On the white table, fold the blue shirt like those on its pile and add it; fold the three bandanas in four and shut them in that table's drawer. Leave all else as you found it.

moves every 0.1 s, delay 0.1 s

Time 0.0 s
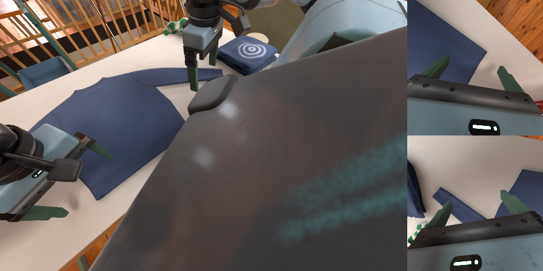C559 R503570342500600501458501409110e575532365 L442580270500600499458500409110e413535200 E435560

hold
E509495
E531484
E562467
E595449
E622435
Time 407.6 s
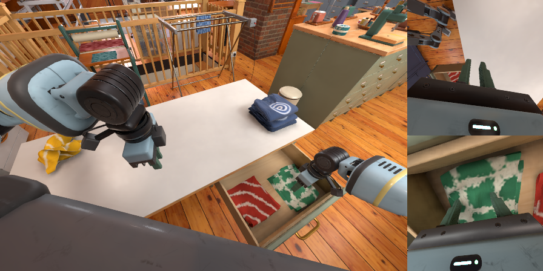C550 R610662313503600496411500454067e630575248 L473590304508600502485500599020e392548306 E512550

R500502501
R500507501
R500510500
R500510500
R500509500
R500509499
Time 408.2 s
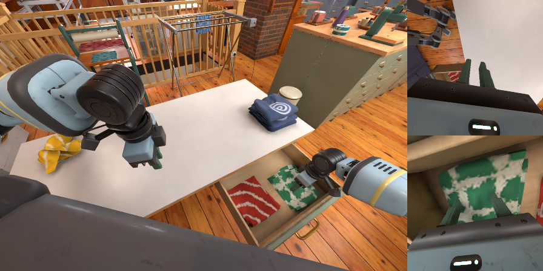C550 R610665314503600496411501454066e629576249 L473590304508600502485500599020e392548306 E512550

R500508499
R500506499
R500505499
hold
hold
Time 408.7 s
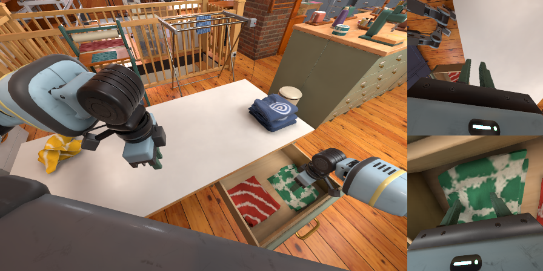C550 R610664314503600496411501454066e629576249 L473590304508600502485500599020e392548306 E512550

R500504499
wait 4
R500505499499500501490
R500505499499500501490
R500505499499500501490
R499505498499500501490
R499505498499500501490
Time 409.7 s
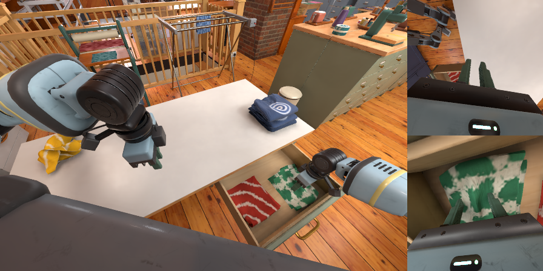C550 R610664314503600496411501454047e629576249 L473590304508600502485500599020e392548306 E512550

R499505498499500501490
R498505498499500501490
R498505498499500501490
R499505498499499501490
R499505497499499501490
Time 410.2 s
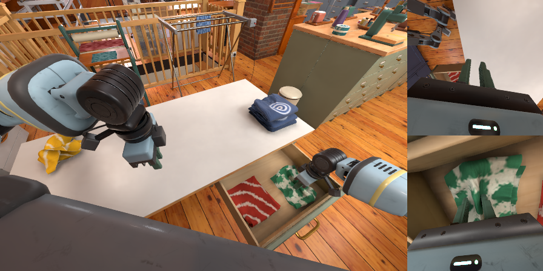C550 R610664314503600497411501454028e629576249 L473590304508600502485500599020e392548306 E512550

R499505497499500500490
R498505498499500500490
R498505498499500501491
R500505498499500501494
R500505498499500501494
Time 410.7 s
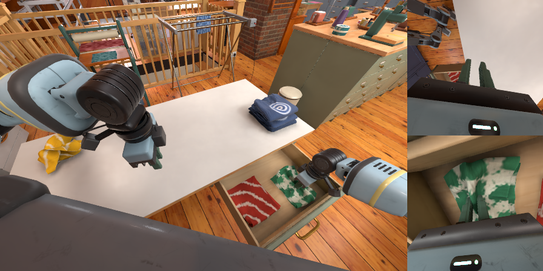C550 R610664314503600497411501454012e629576249 L473590304508600502485500599020e392548306 E512550

R500505498499500500495
hold
hold
hold
hold
hold
R500506498
hold
R500505498
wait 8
R500498499
R500494499
